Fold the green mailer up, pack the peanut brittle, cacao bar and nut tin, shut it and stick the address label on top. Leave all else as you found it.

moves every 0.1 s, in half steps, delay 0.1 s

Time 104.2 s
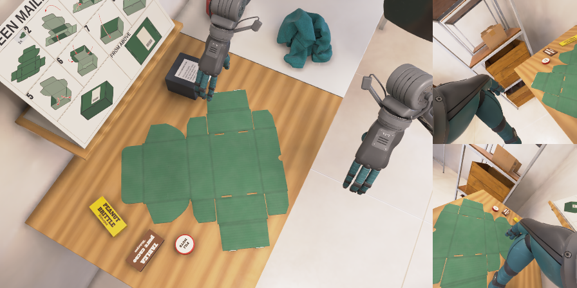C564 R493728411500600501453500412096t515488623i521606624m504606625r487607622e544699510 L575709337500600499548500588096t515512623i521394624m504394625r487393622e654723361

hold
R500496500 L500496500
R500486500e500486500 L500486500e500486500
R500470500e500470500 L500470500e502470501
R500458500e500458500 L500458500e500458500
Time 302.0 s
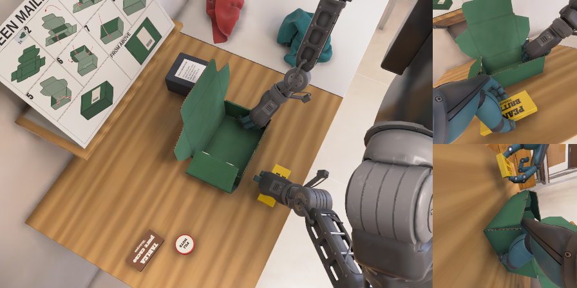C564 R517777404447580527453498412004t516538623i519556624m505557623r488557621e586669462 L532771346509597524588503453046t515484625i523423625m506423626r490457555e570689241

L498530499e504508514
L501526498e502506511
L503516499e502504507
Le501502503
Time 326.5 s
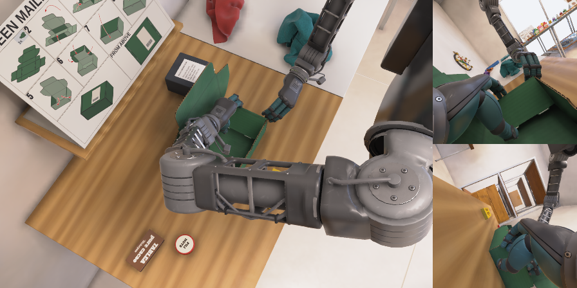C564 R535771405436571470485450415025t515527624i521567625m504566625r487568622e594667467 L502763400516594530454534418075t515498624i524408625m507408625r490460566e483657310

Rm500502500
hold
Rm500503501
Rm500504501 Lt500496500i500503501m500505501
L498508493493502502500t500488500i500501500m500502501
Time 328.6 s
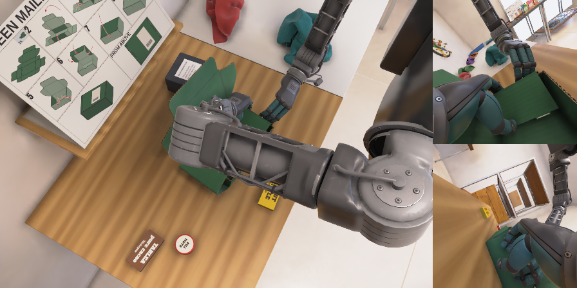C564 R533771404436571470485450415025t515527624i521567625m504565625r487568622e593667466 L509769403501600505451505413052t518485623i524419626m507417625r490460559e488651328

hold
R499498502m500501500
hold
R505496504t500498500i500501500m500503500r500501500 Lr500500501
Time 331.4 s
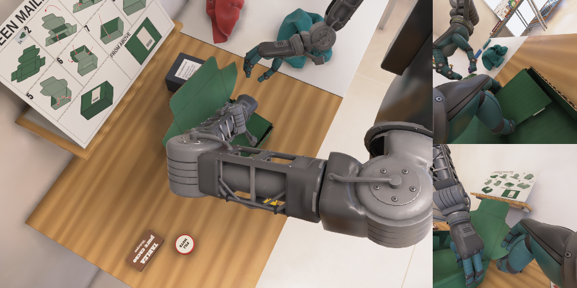C564 R521742424449580467414452517028t515525624i521568625m504568625r487569622e616653476 L511768403483597518443505418051t515485624i524419626m507418625r490459561e485657318

R482480515482526485500e494486504
R480480514479526487500
R481480513479526487500 Lt501495500
R485480514480526485500
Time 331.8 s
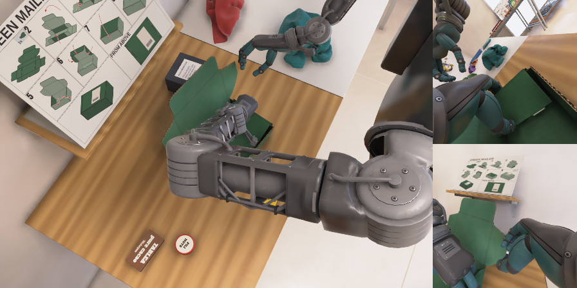C564 R517737427451580465415466540028t515525624i521568625m504568625r487569622e616651477 L511768403482597518443505418051t515485624i524419626m507418625r490459561e485657317

R482478515482526485500
R482480515482526485500
R483480513480526485500
R483480513480526485500
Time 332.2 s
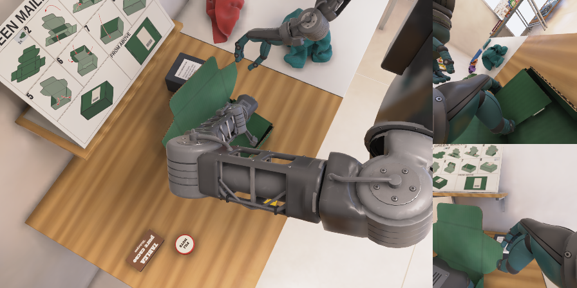C564 R514733430453580463421480558028t515525624i521568625m504568625r487569622e614648478 L511768403482597518443505418051t515484624i524419626m507418625r490459561e485657317

R483480513480526485500e482480504
R485482514482524485500e482480504
hold
R497498501497504497500
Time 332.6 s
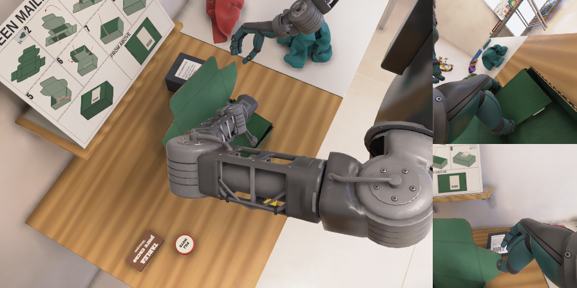C564 R510729433454579459433499574028t515525624i521568625m504568625r487569622e611644479 L511768403482597518443505418050t515484624i524419626m507419625r490459561e485657317

R500500500
hold
R498502499 L500504500501502498500
R489512494 L504504501501510498500
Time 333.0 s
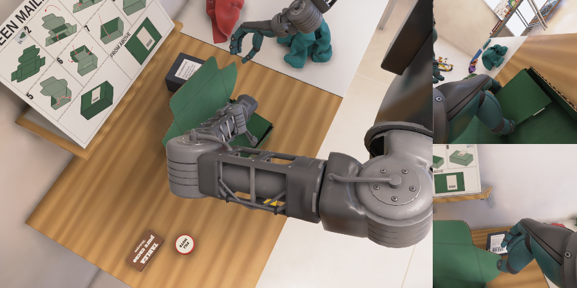C564 R510729433454579459433500574028t515525624i521568625m504568625r487569622e611644479 L511768403482597518443505418050t515484624i524419626m507418625r490459561e485657317

R478524490 L508506501502514501500r500500501
R477528486 L508510503502510501500
R482528483 L507512504
R488526485 L506514506t502494500
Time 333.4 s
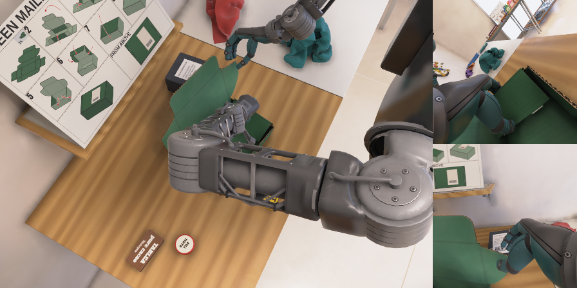C564 R505734430454579459433500574028t515525624i521568625m504568625r487569622e606647478 L512769403483597519437505422050t515484624i524419626m507420625r490459562e485656319

R490526486 L507518504
R491526482e476516490 L508522503t501495500
R494524485e478514490 L509526505
R500514494e487510494 L509528505
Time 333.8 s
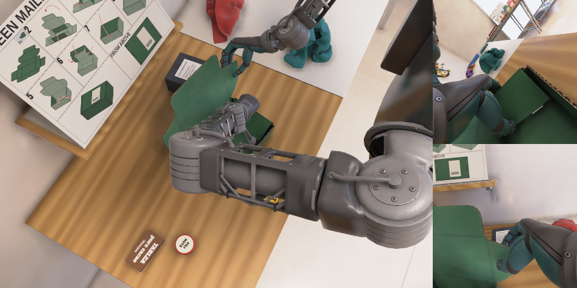C564 R502739427454579459433500574028t515525624i521568625m504568625r487569622e601651475 L512769404483596520437505422050t514485624i524420625m507420625r490460561e486657320

Re496504499 L509532505
R505498504 L509534505
L508536503
hold
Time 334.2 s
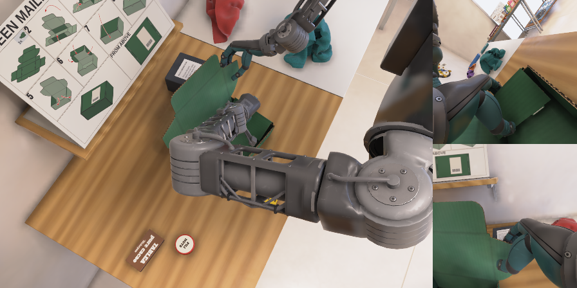C564 R502740426454579459433500574028t515525624i521568625m504568625r487569622e599652475 L512769405482596521438506422052t515488624i524420625m507421625r490460560e486659319

hold
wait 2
R507498504
R508498507
hold
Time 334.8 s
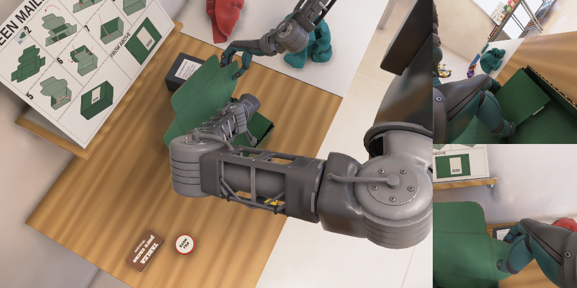C564 R502740426454579459433500574028t515525624i521568625m504568625r487569622e599652475 L512769405482596522438506422052t515488624i524420625m507421625r491460560e486659319

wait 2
Rt500501500i500499500m500499500r500499500
Rt500505500i500495500m500495500r500495500
hold
Ri500495500m500495500r500495500
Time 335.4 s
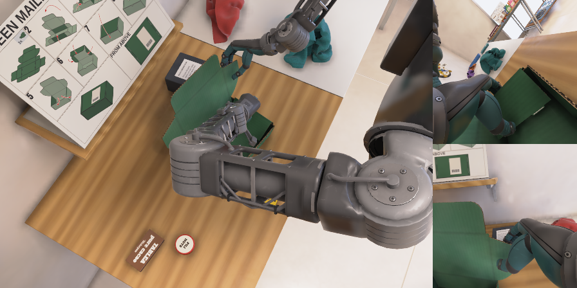C564 R503740426454579459433500574023t515527624i521566625m504566625r487566622e600652475 L512769405482596522438506422052t515488624i524420625m507421625r491460560e486659319

Rt500504500i500495500m500495500r500495500
Ri500495500m500495500r500495500
Rt500504500i500495500m500495500r500495500
Rt500504500i500495500m500495500r500494500
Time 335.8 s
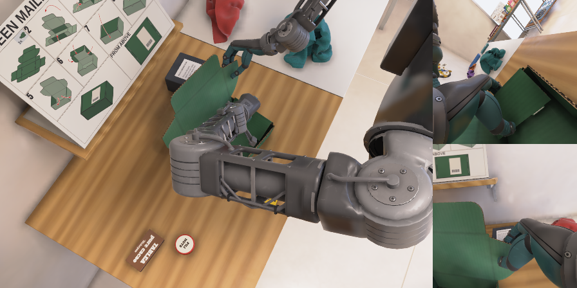C564 R503740426454579459433500574013t515532624i521559625m504560625r487560622e600652475 L512769405482596522438506422052t515488624i524420625m507421625r491460560e486659319

Rt500504500i500495500m500495500r500494500
Rt500504500i500494500m500495500r500494500
Rt500504500i500494500m500495500r500495500
Rt500502499i500499499m500500499r500495500
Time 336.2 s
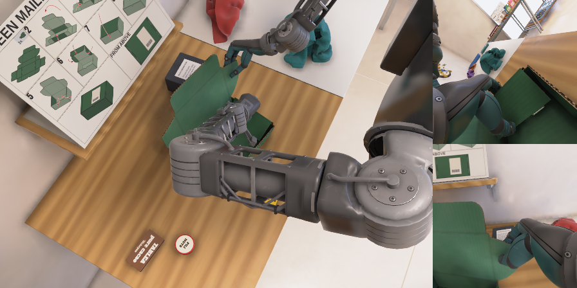C564 R503740426454579459433500574003t515536624i521553626m504554626r487553622e600652475 L512769405482596522438506422052t515488624i524420625m507421625r491460560e486659319

Rt501505498i499498498m500500499r501498499
Rt501510496i499496497m500499498r501497499
Rt501511496r501497499
Rr500498499
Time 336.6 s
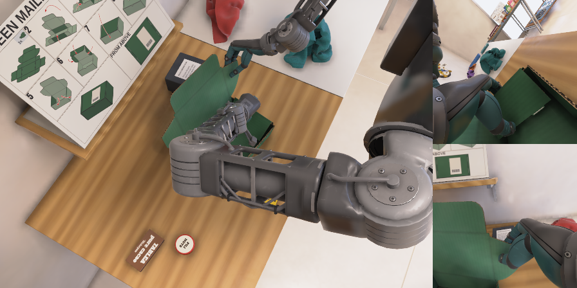C564 R503740426454579459433500574000t515537624i521552625m504553624r487551622e600652475 L512769405482596522438506422052t515488624i524420625m507421625r491460560e486659319

Rr500497499
hold
hold
Rm500498500
hold
Rr501497499
Rm500499499
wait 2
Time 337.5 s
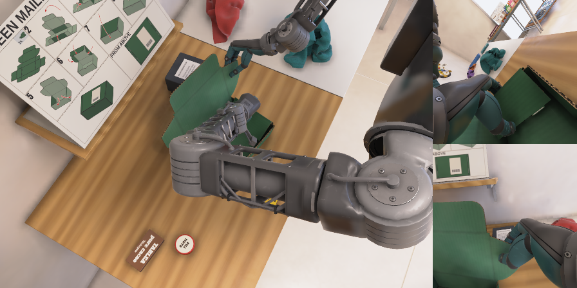C564 R503740426454579459433500574000t515537623i521552625m504552624r487551622e600652475 L512769405482596522438506422052t515488624i524420625m507421625r491460560e486659319

hold
hold
Rt500509497
hold
Rr500497498
Ri500497499m500498499
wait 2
L508528501
L508522501
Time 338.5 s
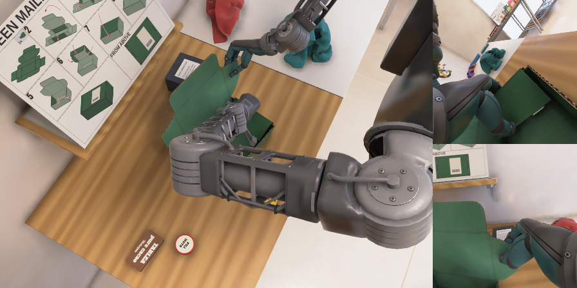C564 R503740426454579459433500574000t515537623i521552625m504552624r487550622e600652475 L512769405482596522438506422052t515488624i524420625m507421625r491460560e486659319

L508516501
L507510498
L507510498
hold
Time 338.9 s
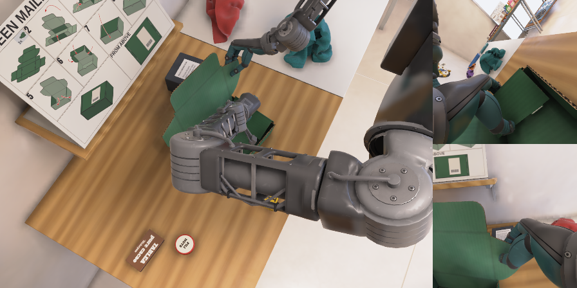C564 R503740427454579459433500574000t515538623i521552625m504552624r487550622e600652475 L513769405483596521438505422050t514485624i524420625m507420625r490460562e486658320

hold
Rt502517494i499492497m501496498r501497499
Rt503527488i499486494m501493496r502495498
R496504505496500494500t504529486i499484493m501492496
R490504511491500489500t504529486r501494497
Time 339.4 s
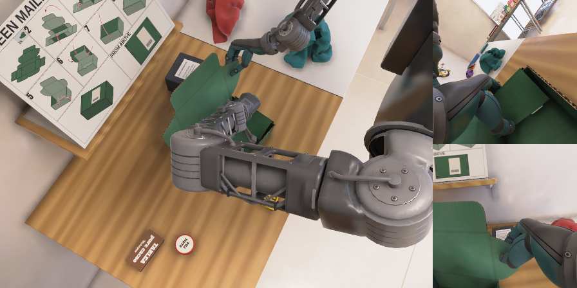C564 R503740427454579459433500574000t515539623i521552625m504551624r487550622e600652475 L513769405483596520438505422050t514485624i524420625m507420625r490460562e486657320

R489506513489500483500m500491495
R489506513489500483500i499484492 L507510498
R489506515491500484500
R490506516490502486500m501492496
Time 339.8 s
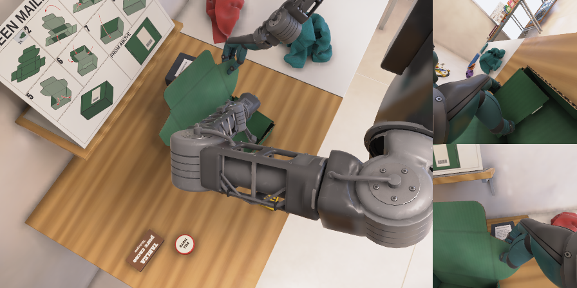C564 R501741429463579452434514573000t516539623i524551625m503551623r487550621e597648475 L513769405483596520438505422050t514485624i524420625m507420625r490459562e486657320

R492504510492502491500i494488494
R498502506498500495500
R501504503
R503506503501502498500i498485493
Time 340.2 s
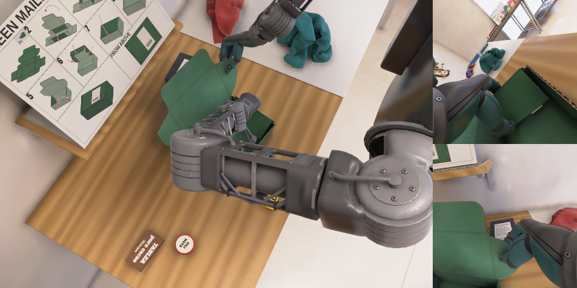C564 R499742430468579448434521572000t515538623i521551625m504550624r487550621e593645476 L513769405483596520438505422050t514485624i524420625m507420625r490459562e486657320

hold
hold
L507506498499504497500t501496500
L505504498499506497500t500499500m500501500
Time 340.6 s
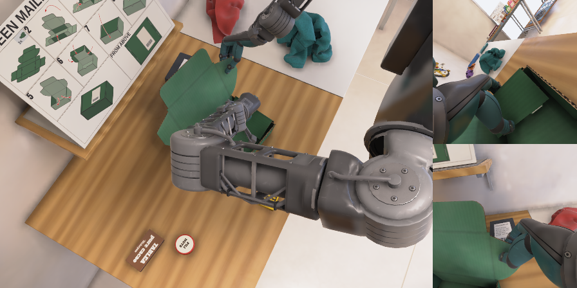C564 R499742430468579448435522573000t516539623i520551625m504550624r487550621e593645475 L513769405483596520438505422050t514485624i524420625m507420625r490459562e486657320

L503500497t500501500i500499500m500499500
L502498494t500503500i500497500m500497500
R504506499 L500494494t501505500i500494500m500494500
R507506498 L498492493t502512500i500491500m500490500r500501502
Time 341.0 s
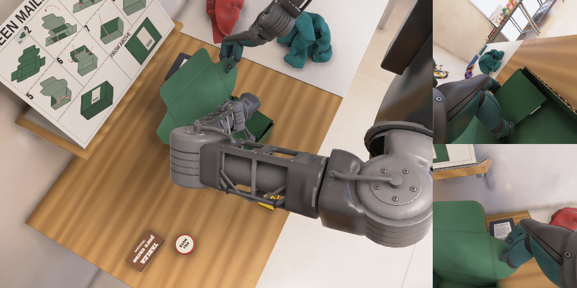C564 R499742430468579448435521573000t516539623i520551625m504550624r487549621e593645475 L513769404484597520436505424054t512487624i524418626m507418625r490459562e486656321

R510508497t502529486m501492495 L498494495t503513500m500492500r500501503
R510508495 L498494495t503512500
R509506492 L498494495t503507500r500500502
R510506491 L498496495t501499500
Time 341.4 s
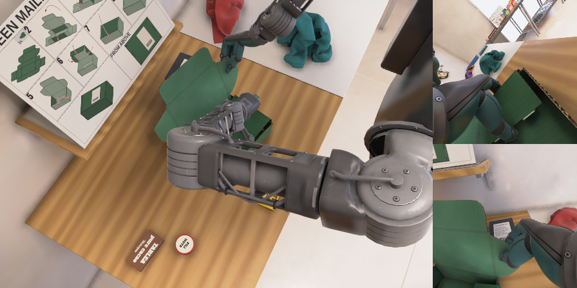C564 R500742430468579448435521573000t516539623i520552625m504550623r487549621e594646476 L512767403485597520436506424077t515501624i524410626m507409625r490460565e485654320

R509504492 Lt500495500
R509502492 Lt499494500
R509502492 L500500500t499496500
R509502492t501528486e496494501 Lt498497501
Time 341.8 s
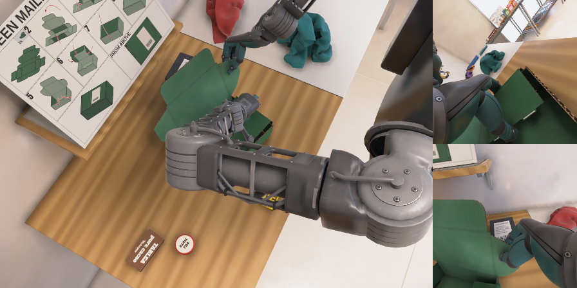C564 R501742429468579448435521573000t516539623i520552625m504550623r487549621e595646476 L512767403485597520436506424074t516499624i524410626m507409625r490460566e484654319

Re496494501
Lt499497501
hold
Lt499496500
Lt499503500i500493500m500494500
R506504496504500501500 L504502495503502503500t499504500
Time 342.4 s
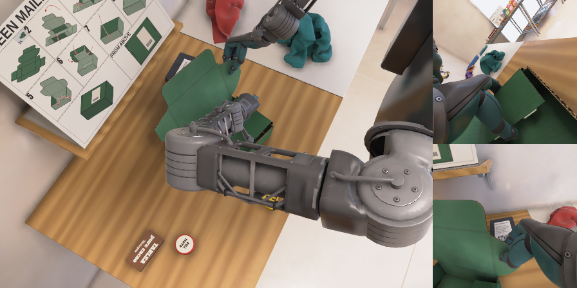C564 R502741428468579448435521573000t516539623i520552625m504550623r487549621e594645476 L512767403485597520436506424074t515498625i524410626m507409625r490460566e484654319

R508502494506500506500 L503504491504502508500t499505500
R509500492508500509500 L502504488505500510500t499503500
R508498494509500510500 L503502492506498513500t500502500
R504494495509500510500t500528486m501492495 L499500496504498512500t501501500
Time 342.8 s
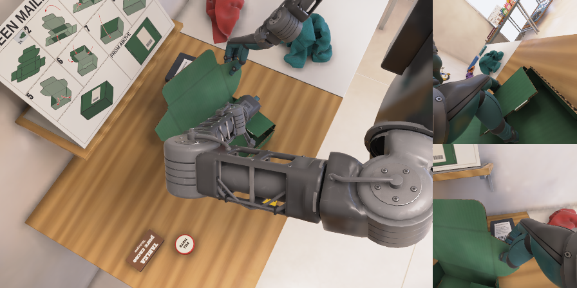C564 R503741428465580451434517574000t516539623i520552625m504550623r487549621e596647476 L512767402481596522435505424084t514502625i524403625m507403625r490460566e484656316

R505496498509500510500 L499498497503498510500t501500500i500501500
R505496498509500510500 L498498499502500507500
R506496496508500509500
hold
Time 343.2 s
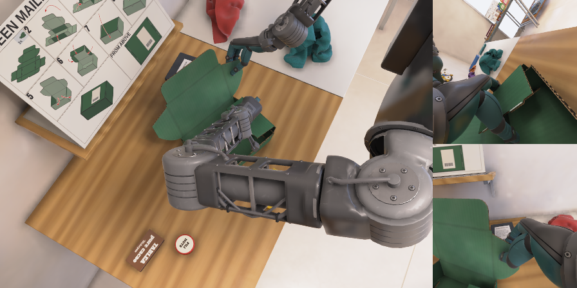C564 R504740427459580457434506575000t516539623i520552625m503550623r487548621e599650475 L512766401473593525435502424086t515504625i524403625m507403625r490460566e484658312

Li500501500
Rt499527487i499483492m502492495r501498499
hold
hold
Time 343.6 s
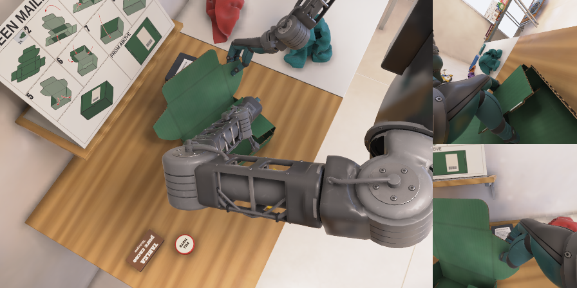C564 R504740427457580458433503575000t516539623i521552625m504550623r487548621e599651475 L512766401473593525435502424085t515504625i524403625m507403625r490460566e484658312

Rt498528486i496487493
R498500499
R497500497502500501500 L501502498
R495500496
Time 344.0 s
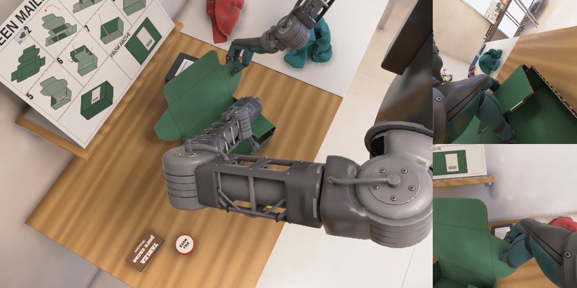C564 R504740427457580458434504575000t517539623i524552625m506550623r488549621e599651475 L512766401473593525435502424085t515504625i524403625m507403625r490460566e484658312

Ri497485493
hold
hold
hold
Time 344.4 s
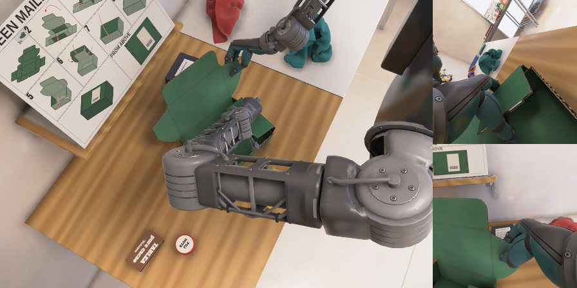C564 R503740426457580459434503575000t516539623i524552625m506551623r488549621e599651475 L512767401473593525435502424085t515504625i524403625m507403625r490460566e484658312

Ri494486494 Lt501499500
Le503510491
Le504518482
Rt499527487i499482492 Li500499500e505520480
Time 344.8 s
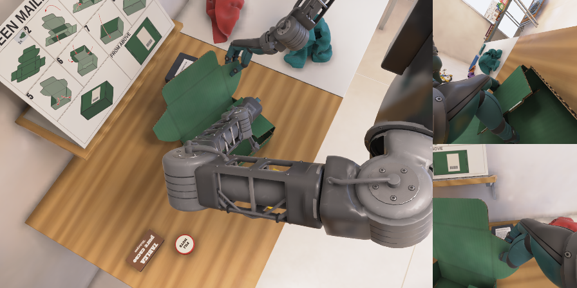C564 R503740426457580459433503575000t516540623i521553625m506551623r488548621e599651475 L512767401473593525435502424085t515503625i524403625m507403625r490460566e484659312

L500500500e505520479
Le507522479
Le508524477
Li500501500e509528474
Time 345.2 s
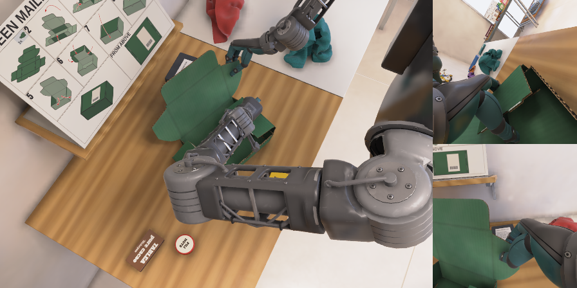C564 R503740426457580459434503575000t515540623i520553625m506551623r488548621e599651475 L512767401473593525435502424085t515503625i524402625m507403625r490460566e485663307

Lt500501500e512532472
Le517534470
Le521538469
L500502500e526542467
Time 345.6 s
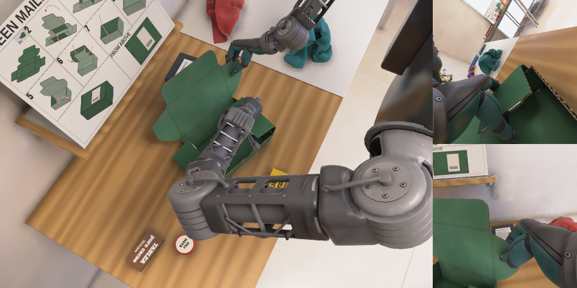C564 R503740426457580459434503575000t515540623i520553625m506551623r488548621e599651475 L512766401473593525435502424086t515504624i524403625m507403625r490460566e487669301

Lt500499500e531546466
Le537548466
L502500501e545552467
Le550552471
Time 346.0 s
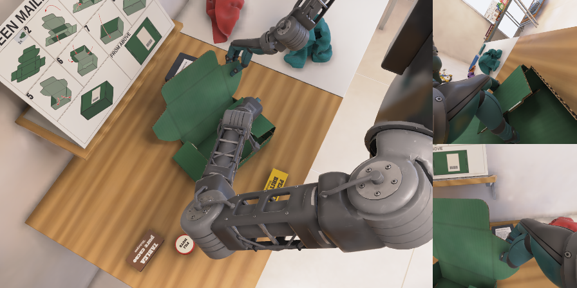C564 R503740426457580459434503575000t515540623i520553625m506551623r488548621e599651475 L512767401473593525435502424085t515504624i524403625m507403625r490460566e493679294

Lr500500501e546544476
hold
L498500499500500500500
hold
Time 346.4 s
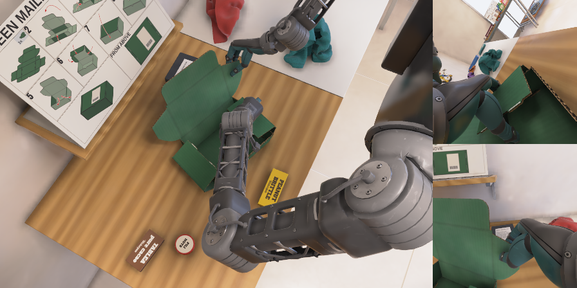C564 R503740426457580459434503575000t515540623i520553625m506551623r488548621e599651475 L512767401473593525435502424085t515503624i524403625m507403625r490460566e502687290

hold
L502500501t500499500i500501500m500501500
L508496507t500488500m500512500
L518488517
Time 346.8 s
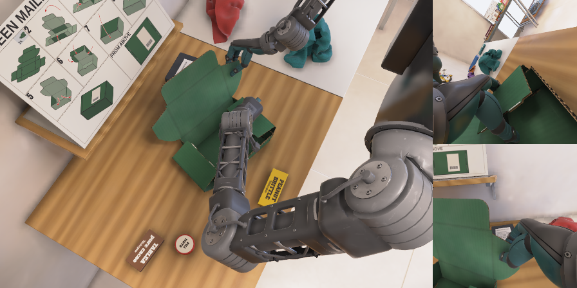C564 R503740426457580459434503575000t515540623i520553625m506551623r488548621e599651475 L512766401473593525435502424084t515502624i524404625m507404625r490460566e501687290

L522478522t500489500m500512500
Rt500526487i500481491m499490494r500499499 L520466522t500498501i500505501m499502500r500500499
L514446515t500487500i499512501m499507499r500500497
L504430506t501474498i499518501m499513498
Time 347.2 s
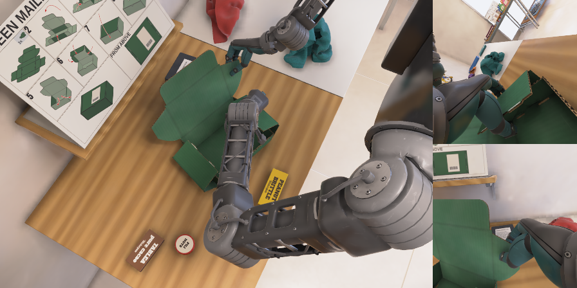C564 R503740427457580459434503575000t515540623i520553625m504550623r488548621e599651475 L516761405473593525435502424068t515492625i524406626m507412626r490460566e502688292

Rm502492496r500499500 L487426489494500504500t502467494i499519499m499517497r500500497
R500500500 L470434477487502508500t502471491i499520497m499518496r500500497
L455458466478504514500t499509501i501502499m500501501r500500502
Rm501491495 L465484473482504511500i501500500m501498502
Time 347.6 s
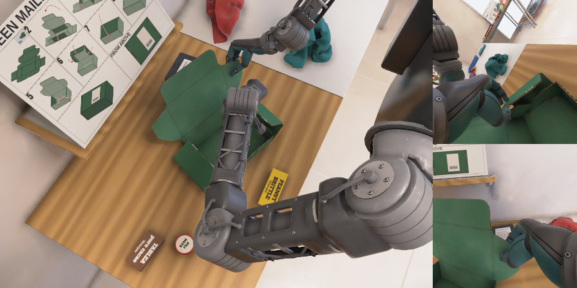C564 R503740427457580459434503575000t515540623i519553625m504550624r488548621e599651475 L512746402469593520435494425012t517458619i522430624m506431622r490460562e498684289

L486498487
Lm500500501
Lr500500501
L500500500
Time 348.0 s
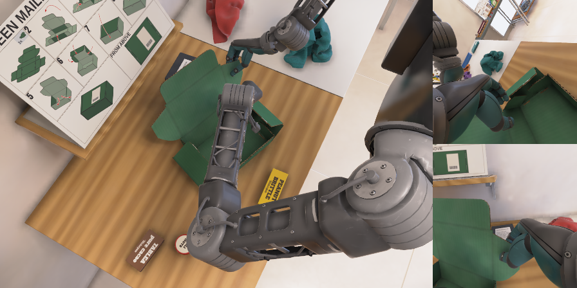C564 R504740427457580459434503575000t515540623i519553625m504550624r488548621e599651475 L509745399466593514434487426037t515479624i524427625m507427625r490460566e495681289

R500500500 L488500492494502504500
L470500477486502510500
L458500469482504515500
R500500500 L457502464480504516500
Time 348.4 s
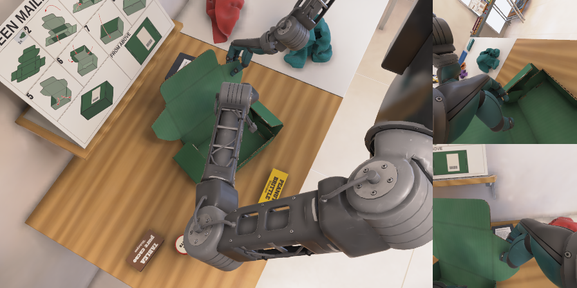C564 R503740427457580459434503575000t515540623i519553625m504550624r488548621e599651475 L504745396461592509434479428037t515479624i524427625m506427625r490460566e494679289

L454512461480502516500
L449528457480500516500
L461528466485498512500
L482514483
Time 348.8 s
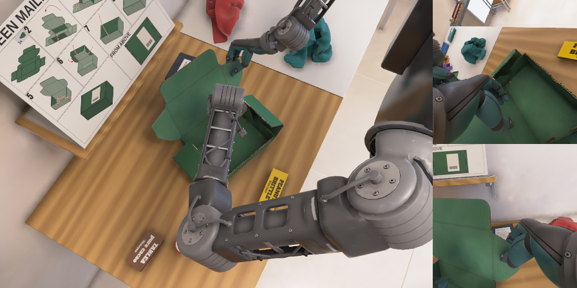C564 R504740427457580459434503575000t515540623i519553625m504550624r488548621e599651475 L494749387451587497437462433037t515479624i524427625m506427625r490460566e491676288

hold
hold
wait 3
L501498503
hold
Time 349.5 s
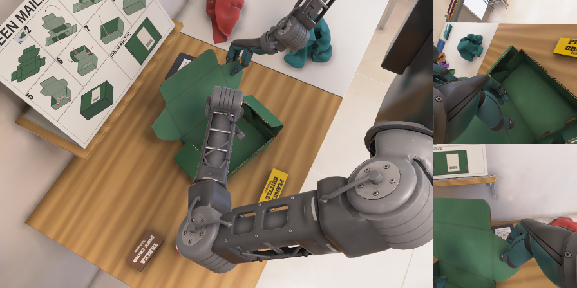C564 R504740427457580459434503575000t515540623i519553625m504550624r488548621e599651475 L493750386450586496437460433037t515479624i524427625m506427625r490460566e491676288

Rt499526488i500480490m501490494r500499500
hold
hold
Ri499482491
